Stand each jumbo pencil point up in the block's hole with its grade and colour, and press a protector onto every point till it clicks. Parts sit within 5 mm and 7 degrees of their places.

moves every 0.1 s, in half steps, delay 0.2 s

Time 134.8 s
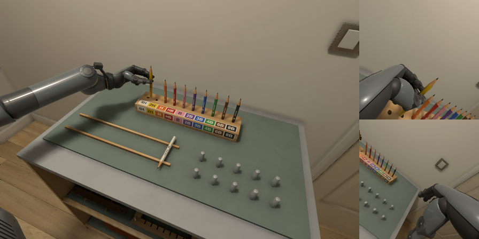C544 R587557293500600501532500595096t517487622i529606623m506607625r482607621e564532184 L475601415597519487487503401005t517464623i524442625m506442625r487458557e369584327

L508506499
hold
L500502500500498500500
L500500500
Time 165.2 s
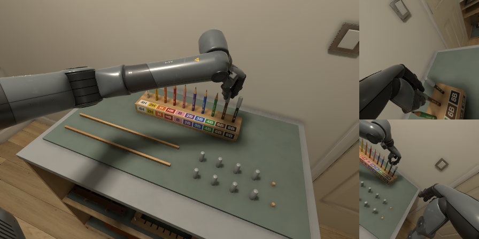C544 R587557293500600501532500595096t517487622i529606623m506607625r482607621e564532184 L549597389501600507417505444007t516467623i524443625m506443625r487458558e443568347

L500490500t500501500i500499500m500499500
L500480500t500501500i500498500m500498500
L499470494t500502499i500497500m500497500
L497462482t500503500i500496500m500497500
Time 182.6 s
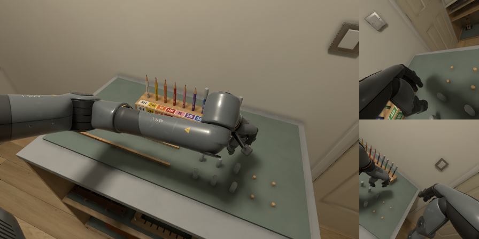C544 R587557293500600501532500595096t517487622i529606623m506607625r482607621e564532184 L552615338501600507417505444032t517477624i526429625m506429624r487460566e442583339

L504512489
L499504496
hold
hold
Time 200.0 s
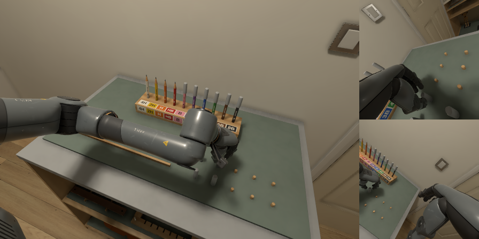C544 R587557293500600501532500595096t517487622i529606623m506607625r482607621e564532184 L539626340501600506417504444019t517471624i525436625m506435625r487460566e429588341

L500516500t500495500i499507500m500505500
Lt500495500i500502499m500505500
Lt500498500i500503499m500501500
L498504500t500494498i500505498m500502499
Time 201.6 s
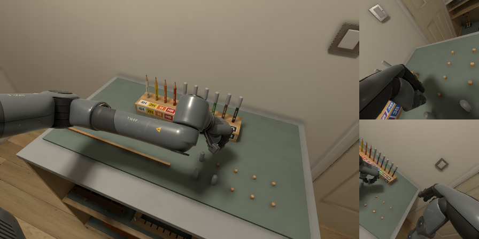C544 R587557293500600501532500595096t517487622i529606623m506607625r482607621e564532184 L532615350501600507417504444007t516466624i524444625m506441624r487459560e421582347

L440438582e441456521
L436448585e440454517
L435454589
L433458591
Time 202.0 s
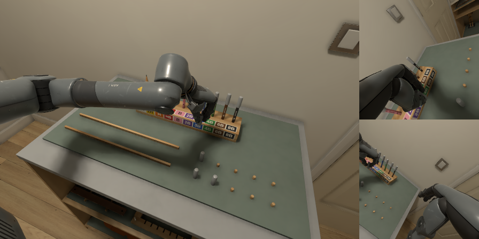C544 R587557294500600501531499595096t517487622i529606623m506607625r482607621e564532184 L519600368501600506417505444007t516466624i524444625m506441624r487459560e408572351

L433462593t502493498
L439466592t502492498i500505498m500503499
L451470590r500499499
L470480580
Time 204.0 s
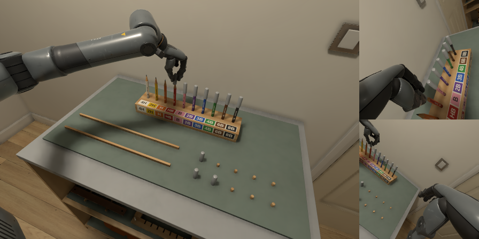C544 R587557294500600501532500595096t517487622i529606623m506607625r482607621e564532184 L500594407501600507417504444007t518466624i524444625m506441624r487458560e399565353

hold
hold
hold
Lt500496499i500503499m500501500
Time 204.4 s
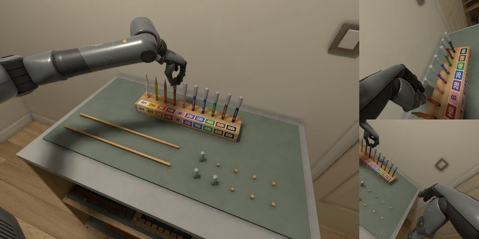C544 R587557293500600501532500595096t517487622i529606623m506607625r482607621e564532184 L500597407501600507417505444007t518466624i524444625m506441624r487458560e399566352

L500498502t500499500i500501500
L500490500t500501500i500499500m500499500
L500482498t500501500i500499500m500499500
L499468496t500502500i500498500m500498500
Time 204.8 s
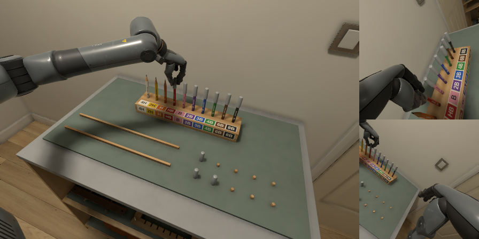C544 R587557294500600501532500595096t517487622i529606623m506607625r482607621e564532184 L500597407501600507417504444008t517467624i524443626m506441625r487458560e399566352

L500462490t500502500i500497500m500497500e497480505
L500462472t500505500i501493500m500494500r500500501
L500470449t500510500i501486500m500489500r500501504
L506488422t500508500i501488499m500492500r500501505
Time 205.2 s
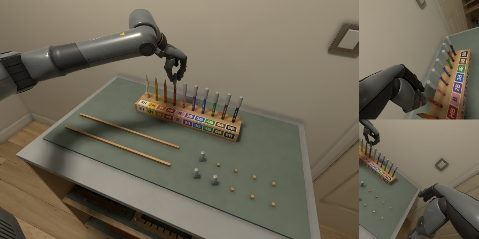C544 R587557294500600501532500595096t517487622i529606623m506607625r482607621e564532184 L500590405501600507417505444013t517469624i525441626m506438625r487458560e398562353

L514506405i501493499r500501505
L525522397498500500500r500501503
L536530395
L547536398r500500501
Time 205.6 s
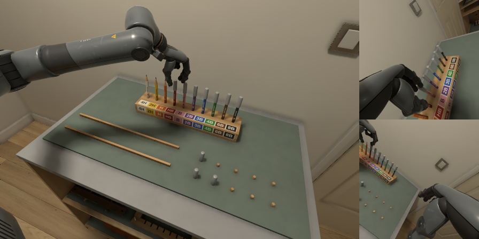C544 R587557293500600501532500595096t517487622i529606623m506607625r482607621e564532184 L502588388501600507417505444031t517477624i526429625m506429625r487459565e395565352

L551540399
L551540401
L551540401
L551544401e559534491
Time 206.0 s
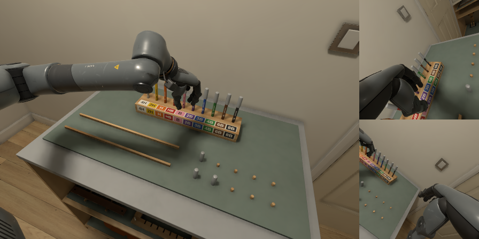C544 R587557294500600500532500595096t517487622i529606623m506607625r482607621e564532184 L512597365501600506417504444032t517477624i526429625m506429625r487459566e404573350

L550546401
L548550406
L548554408
L542552419
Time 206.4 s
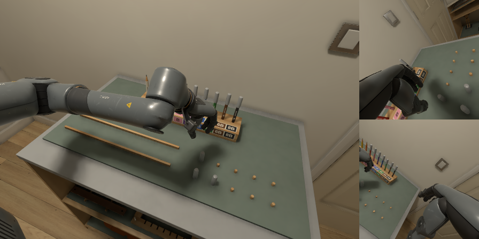C544 R587557293500600500532500595096t517487622i529606623m506607625r482607621e564532184 L523606343501600506417504444032t517478624i526429625m506429625r487459566e418581347

L534546432
L525534452
L514520472
L506510487
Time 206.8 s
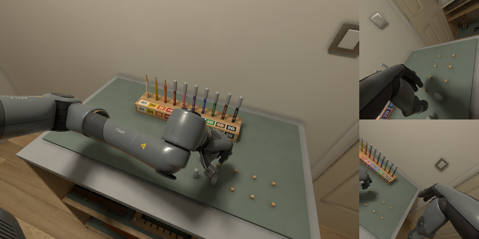C544 R587557293500600501532500595096t517487622i529606623m506607625r482607621e564532184 L532617327501600507417504444032t517478624i526429625m506429625r487459566e428587341

hold
hold
hold
L500506500t500494500i500505500m500505500
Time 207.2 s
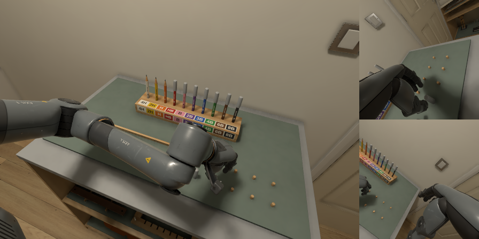C544 R587557293500600501532500595096t517487622i529606623m506607625r482607621e564532184 L533619324501600506417504444032t517478624i526429625m506429625r487459566e429588340

L500516500
L500528500t500494500i500505500m500505500e496502499
L500536500t500495500i500505500m500505500
L500538500t500495500i500505500m500505500
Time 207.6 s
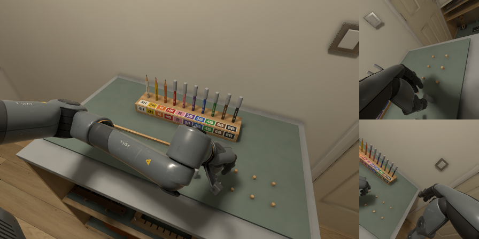C544 R587557293500600501532500595096t517487622i529606623m506607625r482607621e564532184 L533623324501600506417504444022t517472624i525433625m506434625r487459566e428589340

L500536500t500495500i500505500m500505500
L500526500t500495500i499505500m500505500
L500516498t500495500i500505500m500505500
Lt500495500i499505500m500506500
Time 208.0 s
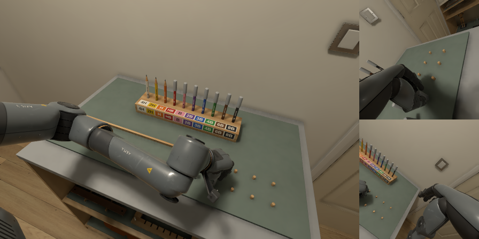C544 R587557293500600501532500595096t517487622i529606623m506607625r482607621e564532184 L534630324501600506417504444011t517467624i525439625m506440625r487459566e427591339

L498502500t500498499i500501499m500501499
Lt500494498i500502499m500502498r500500499
Lt501492497i500503499m500503498r500500497
L500502500t501494498i500503499m500503499
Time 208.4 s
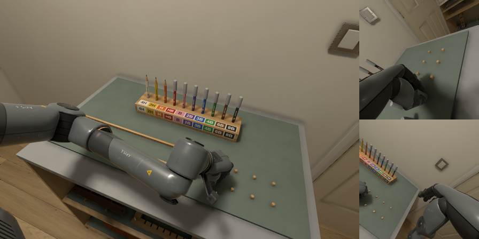C544 R587557293500600501532500595096t517487622i529606623m506607625r482607621e564532184 L533631324501600506417504444008t517466624i525441625m506441625r487459566e427591338

L500500500t500496499r500500497
L500494500r500500497
L498484502i500502499
L492468513m500502499r500499498
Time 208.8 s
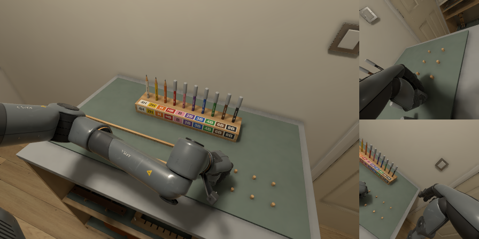C544 R587557293500600501532500595096t517487622i529606623m506607625r482607621e564532184 L533631324501600506417504444007t517465624i525441624m506441625r487459563e427591338

L484454527i500501500
L473442547e470470529
L461436565e457462535
L451434578e444460533
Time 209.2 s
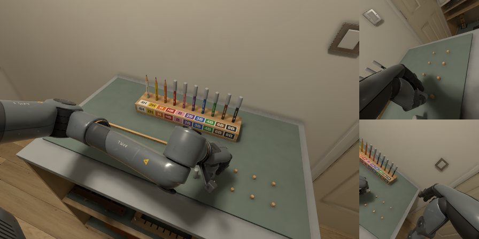C544 R587557293500600501532499595096t517487622i529606623m506607625r482607621e564532184 L530621330501600506417505444008t517465624i525441625m506441625r487458561e423587342

L447434587e436456530
L445436591
L444440594t501494498i500503499m500503499r500500499
L442448596
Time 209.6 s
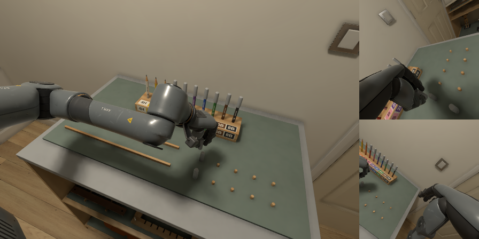C544 R587557294500600501532499595096t517487622i529606623m506607625r482607621e564532184 L519607348501600506417505444008t517465624i525441625m506441625r487458561e410578349

L442456598t501493498m500504498r500500498
L439462601t501494498
L439468603e443452501
L437470605r500499499
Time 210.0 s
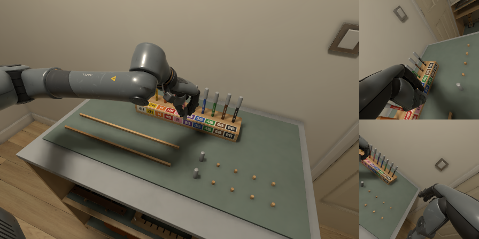C544 R587557294500600501532499595096t517487622i529606623m506607625r482607621e564532184 L506596370501600506417504444007t517465623i525441625m506441624r487458559e395568351

L439468604
L447472601
L457476600
L471484589
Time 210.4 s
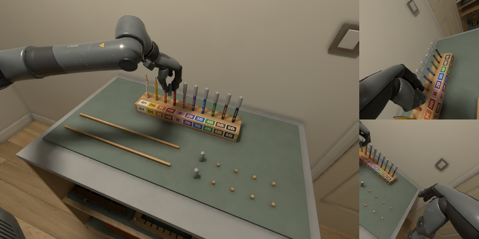C544 R587557293500600501532499595096t517487622i529606623m506607625r482607621e564532184 L493590393501600506417504444007t517465623i525441625m506441624r487457558e387559350

L487490573
L500498551
L505502530
L504502512t500495499m500503499
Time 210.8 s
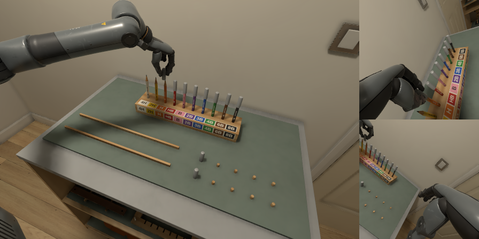C544 R587557294500600501532500595096t517487622i529606623m506607625r482607621e564532184 L489588409501600506417504444007t517465623i525441625m506441624r486457558e390558352

Lt500496499i500502499m500502499r500501501
L500498500502500500500
Lr500501502
hold
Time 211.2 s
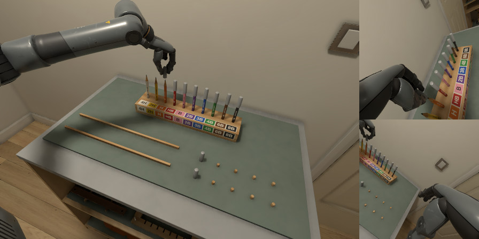C544 R587557293500600501532500595096t517487622i529606623m506607625r482607621e564532184 L489588411501600507417504444007t517465623i525441624m506441624r487458559e391558352

L502506500
L502512500
L500518500
L500524500
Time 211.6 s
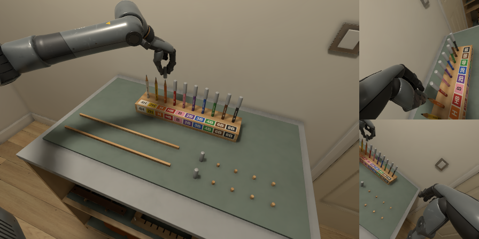C544 R587557293500600501532500595096t517487622i529606623m506607625r482607621e564532184 L490589411501600507417505444007t517465623i525441624m506441624r487459560e391559352

L500528500
L500528500
L500524500
L500518498
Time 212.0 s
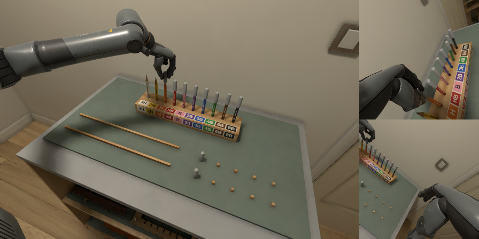C544 R587557294500600501532500595096t517487622i529606623m506607625r482607621e564532184 L490595411501600507417505444007t517465623i525441624m506441624r487459560e391561351

hold
hold
hold
Lt500498500i500501500m500501500
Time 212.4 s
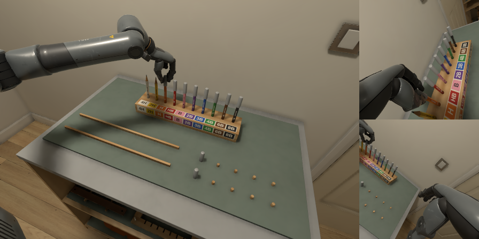C544 R587557293500600501532500595096t517487622i529606623m506607625r482607621e564532184 L490597411501600507417505444007t517465623i525441624m506441624r487459560e391562351

L500496500t500499500i500501500m500501500
L500490500t500501500i500499500m500499500
L500482500t500502500i500498500m500498500
L499470494500500502500t500502500i500497500m500497500
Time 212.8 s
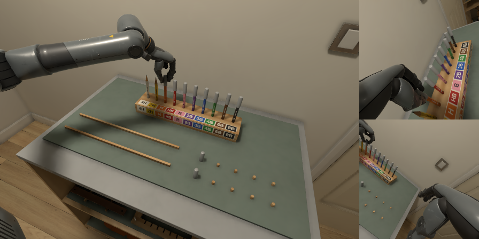C544 R587557294500600501532500595096t517487622i529606623m506607625r482607621e564532184 L490596411501600507417505444009t517466624i525441625m506441625r487459560e391562351

L499462482t500503500i500497500m500497500
L502464461t500508500i501491500m500492500r500501503
L505474441t500509500i501491500m500491500r500501504e479484495
L512492421r500501505
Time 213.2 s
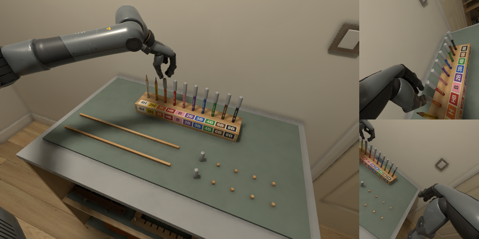C544 R587557294500600501532500595096t517487622i529606623m506607625r482607621e564532184 L490589406500600507417504444017t517470624i525437624m506436625r487459561e389559351

L524514407r500500504
L542530406
L553540411t500501500i500499500
L560544414
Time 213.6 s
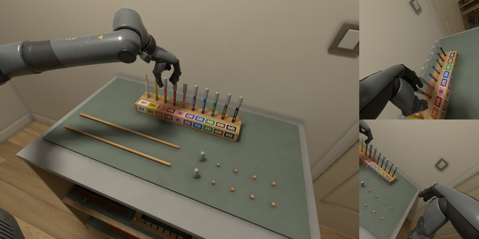C544 R587557293500600501532500595096t517487622i529606623m506607625r482607621e564532184 L495591388500600507417504444031t517477624i526430624m506429625r487460566e388560350

L562548414
L562548416
L562550416500500498500
L560554418
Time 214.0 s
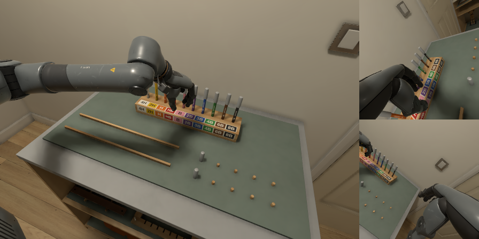C544 R587557294500600500532500595096t517487622i529606623m506607625r482607621e564532184 L509601369500600507417504444032t516477624i526429624m506429625r487459566e398570350

L557558422
L548556432e550534486
L540550443
L528536459
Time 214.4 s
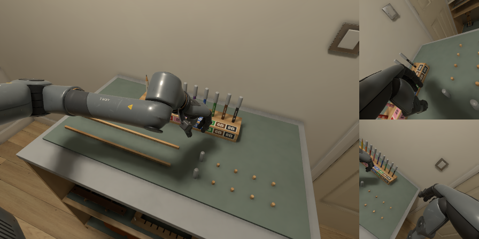C544 R587557293500600501532500595096t517487622i529606623m506607625r482607621e564532184 L521613352500600507417504444032t516477624i526429624m506429625r487459566e411580348

L516524475
L506512489
hold
hold
